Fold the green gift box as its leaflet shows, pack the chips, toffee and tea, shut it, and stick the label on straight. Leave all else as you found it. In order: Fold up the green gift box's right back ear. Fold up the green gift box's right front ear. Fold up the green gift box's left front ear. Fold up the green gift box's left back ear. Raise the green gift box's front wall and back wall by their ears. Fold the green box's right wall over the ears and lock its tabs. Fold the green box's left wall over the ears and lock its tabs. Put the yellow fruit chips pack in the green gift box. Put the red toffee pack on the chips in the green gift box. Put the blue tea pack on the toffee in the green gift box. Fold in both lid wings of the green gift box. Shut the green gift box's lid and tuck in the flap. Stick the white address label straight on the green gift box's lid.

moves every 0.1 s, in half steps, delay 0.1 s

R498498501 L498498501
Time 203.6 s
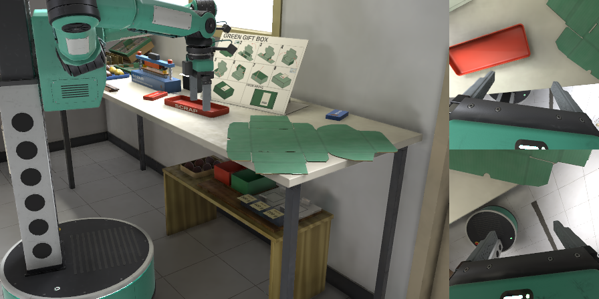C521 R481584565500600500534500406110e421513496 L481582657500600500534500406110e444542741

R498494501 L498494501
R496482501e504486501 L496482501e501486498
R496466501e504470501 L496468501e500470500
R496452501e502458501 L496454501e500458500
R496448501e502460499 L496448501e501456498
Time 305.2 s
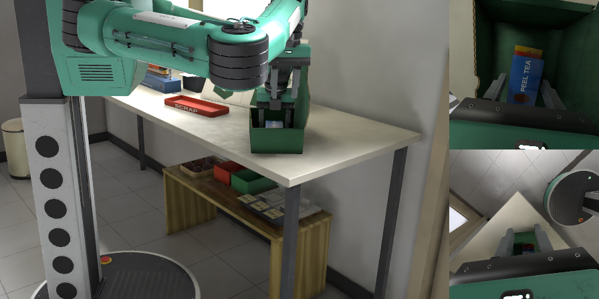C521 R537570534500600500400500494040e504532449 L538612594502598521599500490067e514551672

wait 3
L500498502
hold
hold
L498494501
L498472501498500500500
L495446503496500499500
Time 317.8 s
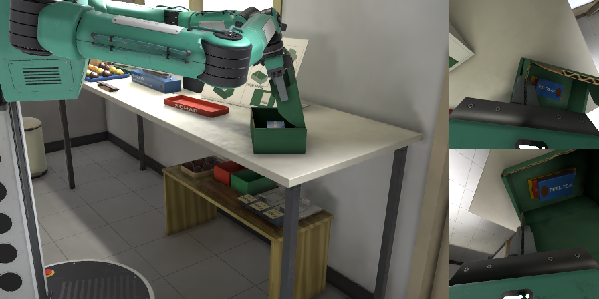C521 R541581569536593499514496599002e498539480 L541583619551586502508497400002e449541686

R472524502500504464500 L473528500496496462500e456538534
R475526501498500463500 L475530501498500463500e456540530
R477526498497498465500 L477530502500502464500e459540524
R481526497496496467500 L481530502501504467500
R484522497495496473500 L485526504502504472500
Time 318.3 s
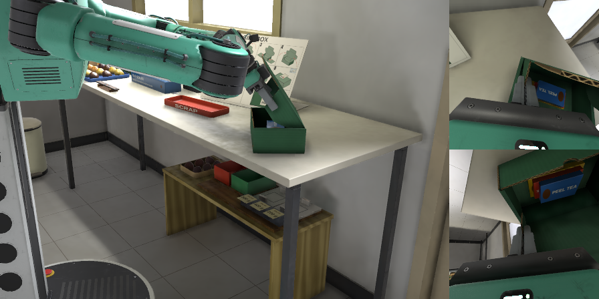C521 R535588569565576498512492599002e496544478 L535590619577564501507493400002e438552694

R487516498496498480500 L488518503501502480500
R494508499 L493510501501502489500
R496502498501500498500
hold
hold
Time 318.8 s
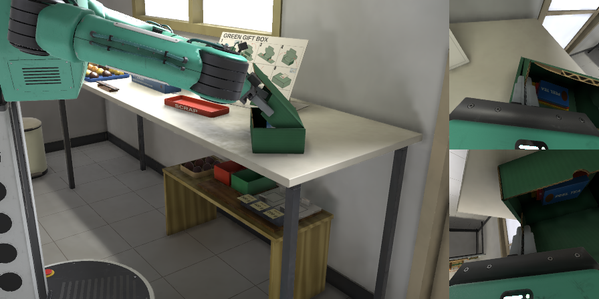C521 R533591569572569498510493599002e496546478 L534592619583556500505493400002e434556695

hold
hold
R498498499
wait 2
R498496499499500502526
hold
R497498501
hold
R487490498
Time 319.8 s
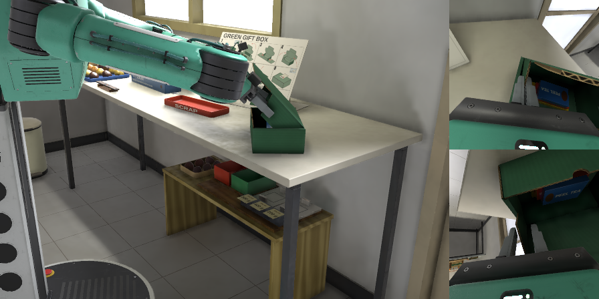C521 R533590569572569497510493599028e496546478 L534592619583556500505493400002e434556695

R470470498496496500500
R459458484494494499500
R457458457494492499500e496470458
R470470425
R489486403498498504500
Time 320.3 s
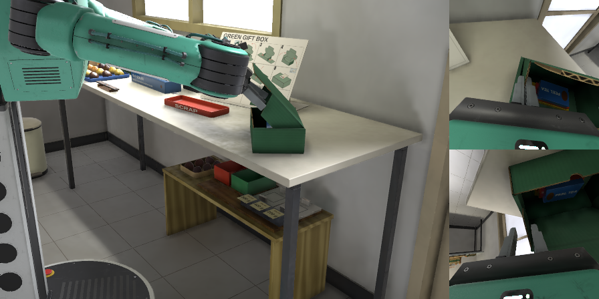C521 R525583563572569498506497600028e495540470 L534592619583556500504493400002e434556695

R522506410499500511540
R562522441500498522540
R590532475498498530536e494492481
R599532493499498533500e507490512
R599532502501498534500e515492532
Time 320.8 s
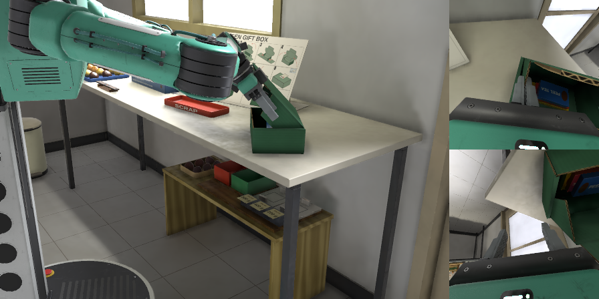C521 R538587547559581498504499600071e491538458 L534592619583556500505494400002e434556695

R599532502501498534500e519502547
R597532507499498533500
R593532514500498531500
R571530541501498525500
R536524578499500515500
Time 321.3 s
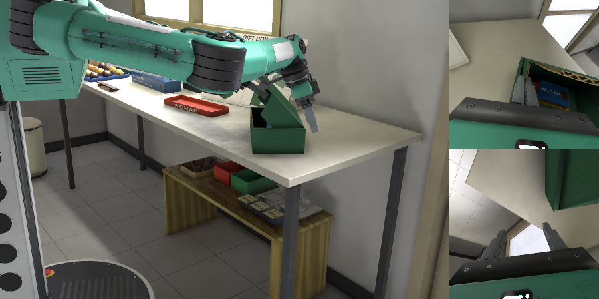C521 R565596549532595499503500600071e496539475 L534592619583556500505494400002e434556695

R506518605
R490514615
R487512605
R486512589
R482514560
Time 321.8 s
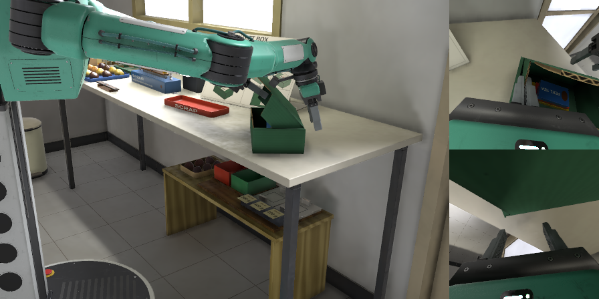C521 R566600576527596499503500600071e499542501 L534592619583556500504494400002e434556695

R474518530
R476516508
hold
hold
hold
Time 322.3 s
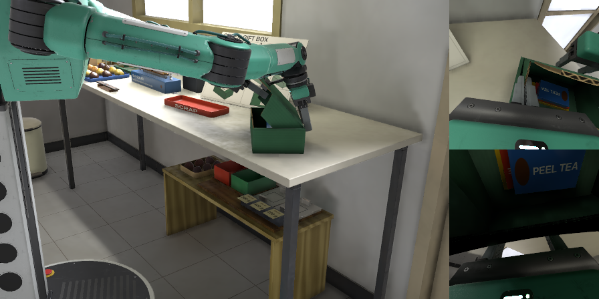C521 R562604582528596499503500600071e498543503 L534592619583556500504494400002e434556695

L497500501499500502526
hold
hold
R496500498
L496494498
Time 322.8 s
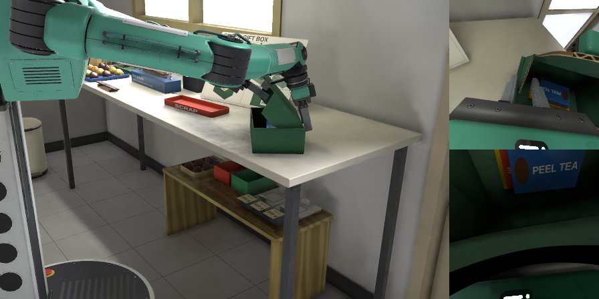C521 R562604582528596499503500600071e499543503 L534593619583556500504493400028e434556695

L478482500503502499500
L455470500504504500500
L437456496506506505500
L432450489507508512500e495458520
L447456476506506525500
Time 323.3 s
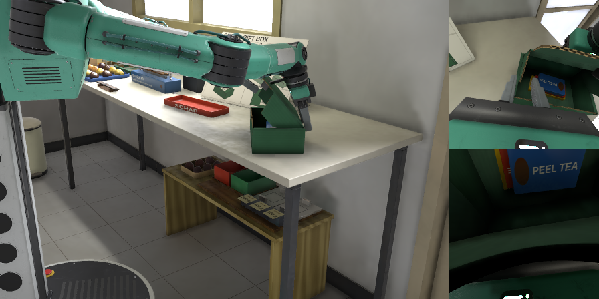C521 R562604582527596499503500600071e499543503 L522585619580559499500497400028e431550700

L466468465503504535500
L476472457503504539500
L476474457503504539500
L478476458503502539500
L481482457503502539500
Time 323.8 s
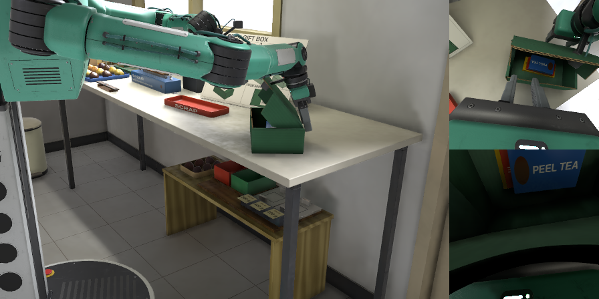C521 R562604582528596499503500600071e499544503 L515578609556583498498500400028e442540693

L492492458503502539500
L501502458501500538500
L506508456500500540500e551488441
L506510456500500540500
L507508459502500537500
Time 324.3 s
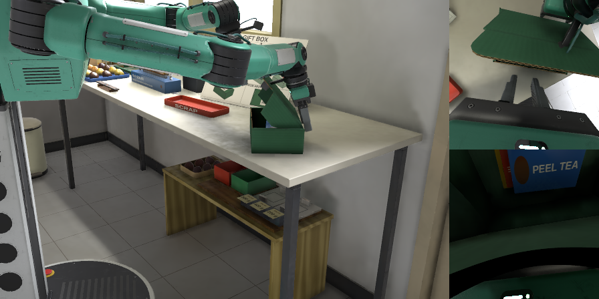C521 R562604582528596499503500600071e499543503 L515578598523597499497500400028e456536678

L506508461501500534500
L503506466501500530500
L502504474501500521500
L500500487501500512500
hold
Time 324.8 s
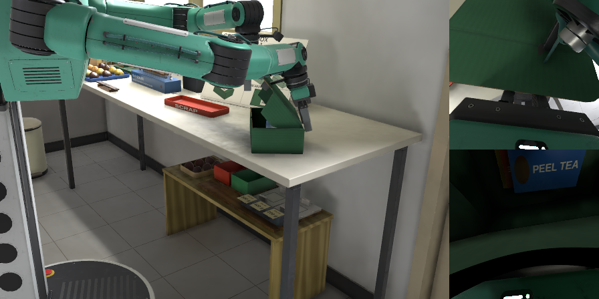C521 R562604582528596499503500600071e499543503 L517580591500600500497500400028e463536666

hold
hold
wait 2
L497498501
hold
hold
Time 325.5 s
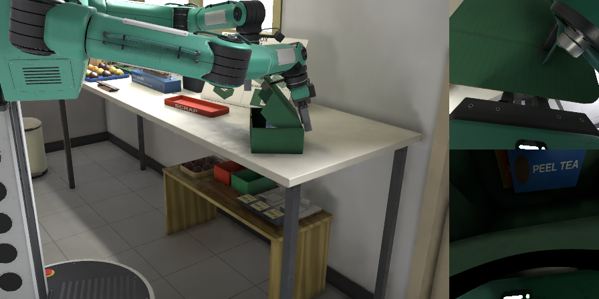C521 R562604582528596499503500600071e498543503 L517580591500600500497500400028e463536666

hold
L493522501
L487544500
L473554500
L464552500
L465562503e483534516
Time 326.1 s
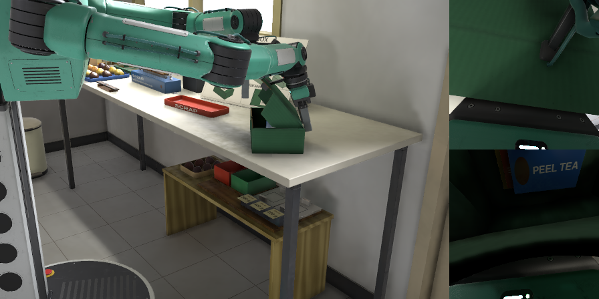C521 R562604582528596499503500600071e498543503 L513588591500600500497500400028e461542669

L474570503e487532509
R497500501501498498500 L488572503
R497504501501498498500 L502568501
R497508501501498498500 L511564501
R497512501499498497500 L515558501
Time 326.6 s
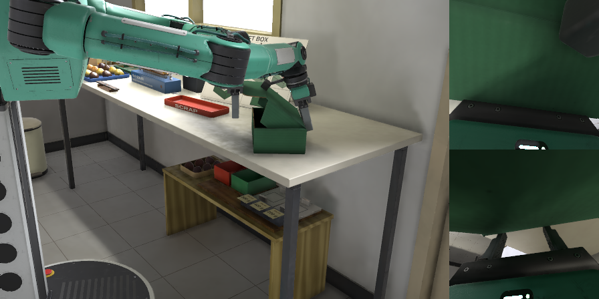C521 R563604582530595499503500600070e499543503 L508604591502600500497500400028e458550670

R497518501499498497500 L522554500
R497518501500500496500 L524542501
R498522499500500496500 L520532501
R498524499500498496500 L515526501
R502530501498498495500 L504526500
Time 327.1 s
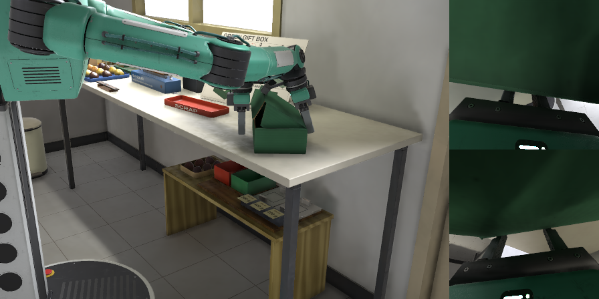C521 R564606582534594499503499600070e498545502 L513616591501600500497500400028e458555666

R504536500497500492500 L496528500
R515542501498500490500 L490524502
R522540500499498488500 L490516502
R516524499498498490500 L493506501
R508520497
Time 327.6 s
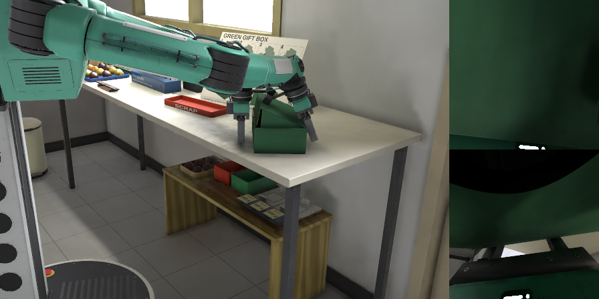C521 R568612582541591499503500600071e497548504 L512621591500600500497500400028e457557667

R504514497
hold
hold
hold
R501506498
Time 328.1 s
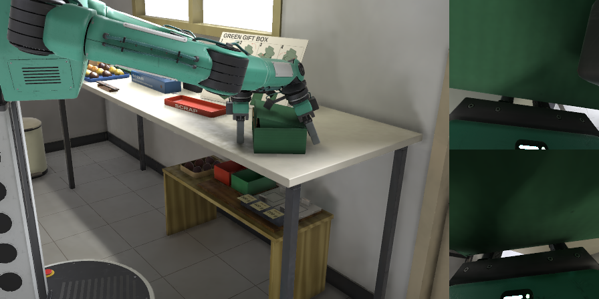C521 R569614582541591499503500600071e497548505 L511621591500600500497500400028e457557666

hold
L490490502e501490507
L476474504499500497500
R502506501500500496500 L472456511499500488500
R502506505501500489500 L485442522500500478500
R504510506501500485500 L497436530500500469500
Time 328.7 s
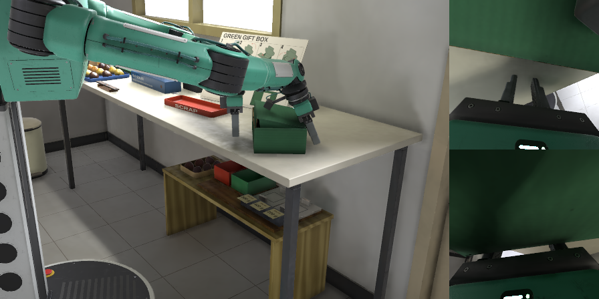C521 R569614582543590499503500600071e497548504 L508613594509600500497500400028e455553673

R504512506499500484500 L503436535499500466500
R503508504499500493500 L505436536500500464500
R501498503497500505500 L505436536500500464500
R499480502498500517500 L521440530498500468500e474476539
R499460502498500526500 L548446526498500472500e490472520
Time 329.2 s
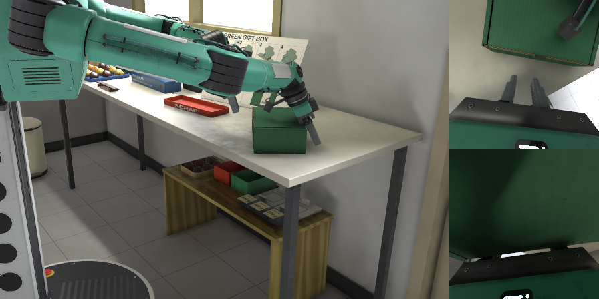C521 R570613583542591499503500600071e497548506 L510597603539592499497500400028e447547687

R494446499500500531500 L569462514501500480500
R487442498501500534500 L581482504
R483438498502500537500 L572502498
R477438498502500537500 L548518497
R476444499501500530500 L521530497
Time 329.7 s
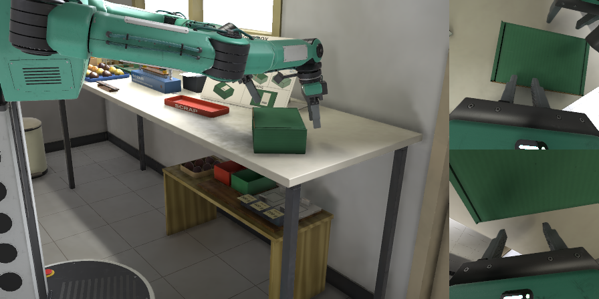C521 R567599583512599500503500600071e498540513 L528594605546589499497501400028e451545683

R480454499500500522500 L507536499
R487470500500500513500 L501538498
R492486498499500506500 L498540499
L496530498
L498514499
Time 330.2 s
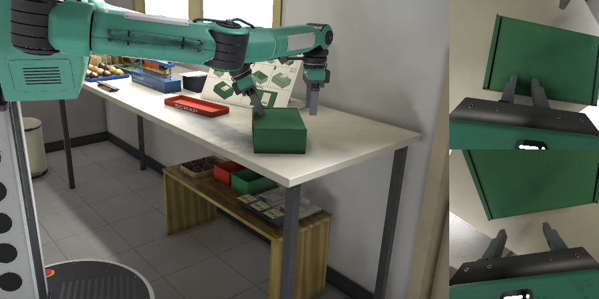C521 R564592583500600500502500600071e498537517 L529603605547588499497500400028e450550682

hold
L496510498499500502500
hold
hold
R480482504500500500465 L496484498e504486500
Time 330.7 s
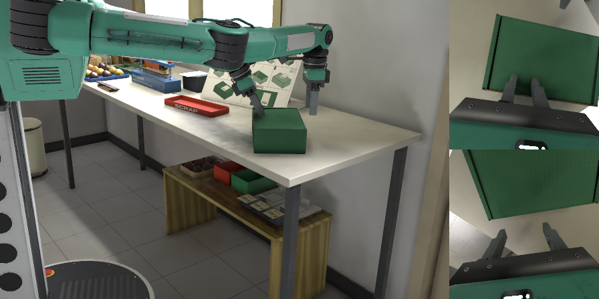C521 R564592583500600500502500600071e498537517 L529603605548588499497500400028e450550682

R459464511 L491458505501500503508e504474506
R438444517 L479440530506502501500e489464526
R428436520 L459446560512504503500e471464546
R435442519 L447464585516504503500e453470559
R450460516 L442484596516506503500e443474561
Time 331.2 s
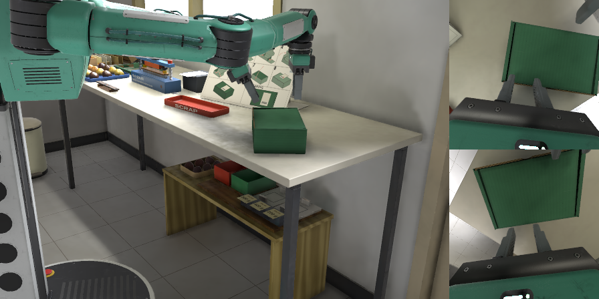C521 R550580588501600500502500600036e500533509 L522592616546589504495507400036e444542691

R474478507 L442496601518506504500
L444496602517506506500
L442496601519506507500
L442494601520506505500
L442494601518506504500e424478545
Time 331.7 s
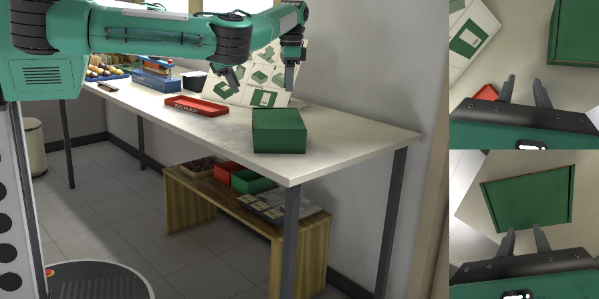C521 R547577589500600500502500600036e500532509 L507591643543589516488523403036e425537707

L442494601518506504500e422476542
L443494599518506504500e420480536
L441494598520506505500e417482533
L442494601520506505500
L442494601518506504500
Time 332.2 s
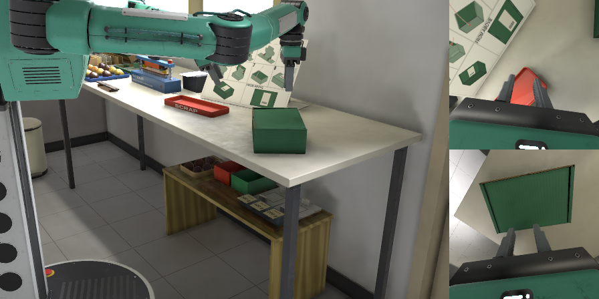C521 R547577589500600500502500600036e500532509 L492590670540587528481538409036e401531717

L442494601518506504500
L443492599520504505500
L443492599520504505500
L443492599518506504500
L442494601518506504500
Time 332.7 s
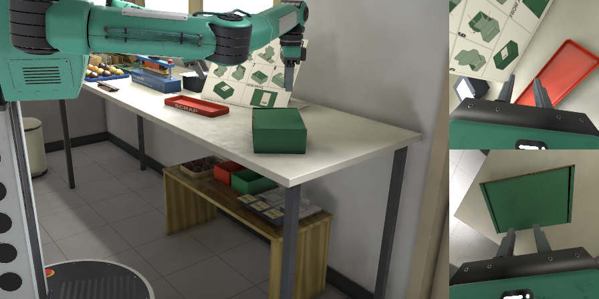C521 R547577589500600500502500600036e500532509 L477589698538583540475551418036e375527721

L443492599518506504500
L442492601518506504500
L443492599518506504500
L443492599520506505500
L444492597520506505500e433488487
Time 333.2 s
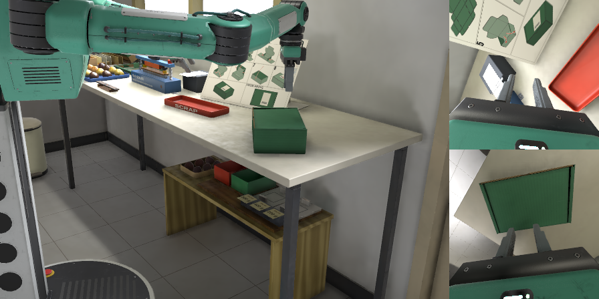C521 R547577589500600500502500600036e500532509 L462587725538577551468562429036e353523719

L444492597518506504500e438492485
L447492594516504503500e445492484
L457492575514504503500e460492487
L467494553511504501500
L482494527506502501500
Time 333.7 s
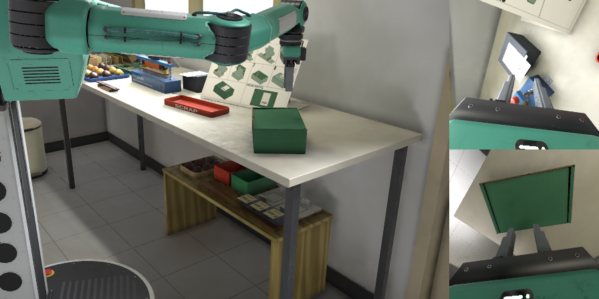C521 R547577589500600500502500600036e500532509 L450586747538571559462570440036e339520714

hold
hold
L499498497
hold
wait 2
L500496496
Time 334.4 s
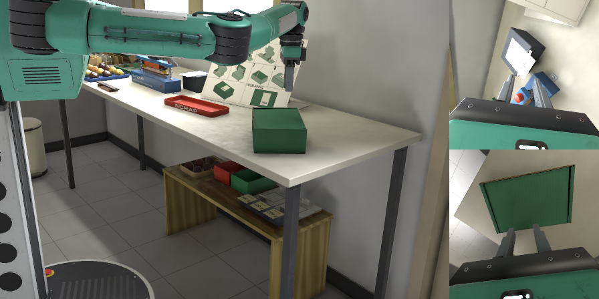C521 R547577589500600500502500600036e500532509 L449586748538571560462571440036e338520714

hold
hold
hold
L498506499508500497500
L500516500516502494500
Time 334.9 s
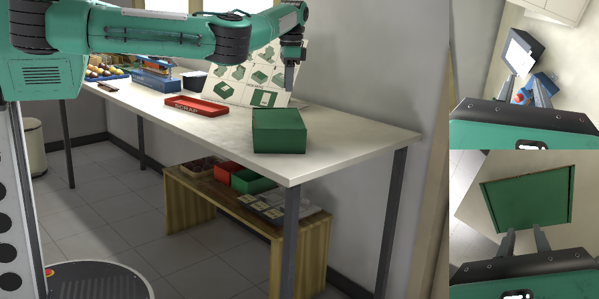C521 R547577589500600500502500600036e500532509 L450586748538569561463572442036e339520714

L501524503522502491500
L503528504529502487500
L503532504531504486500
L504534502533504487500
L504534502533504487500
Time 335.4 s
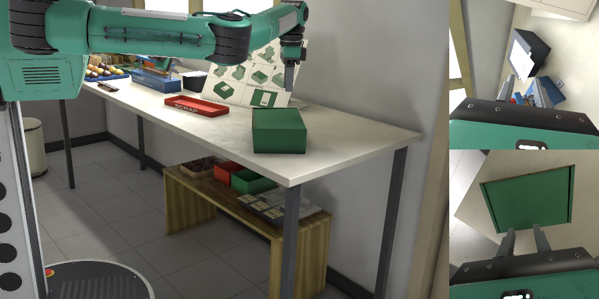C521 R547577589500600500502500600036e500532509 L450595749546548575470588463036e344521716

L504532502532504485500
L505526507529504485500
L510520512524504487500
L514512520517502488500
L518504527512500488500
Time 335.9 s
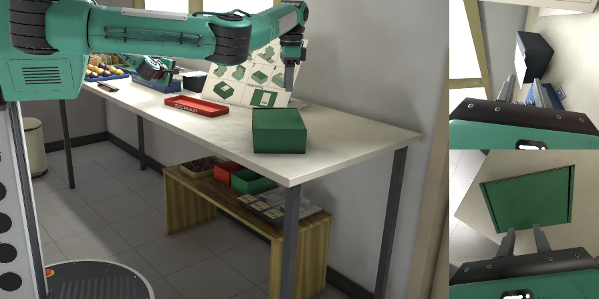C521 R547577589500600500502500600036e500532509 L453602752553523581480597485036e356526719

L519500529509500491500
L517498528506500492464
L510498516
L502496505
hold
